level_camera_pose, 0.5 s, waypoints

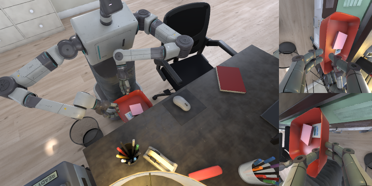R -169 773 387, 58 81 10, -65 53 -55, 0, tips 0 -10 145, 12 6 146, -12 6 146. L -114 745 518, 11 79 -60, 53 -56 -64, 14, tips 0 17 145, 12 -14 146, -12 -14 146. Camera 1489, -3 83 56, 100 4 0
R458693347558581510435553445000t500500500i500500500m500500500 L471686379511579440553444436014t500500500i500500500m500500500

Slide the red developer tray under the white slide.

R455696350558581510435553445000t500521488i500483491m500484492 L475664379511580441554445437048t500517500i500482501m500482501
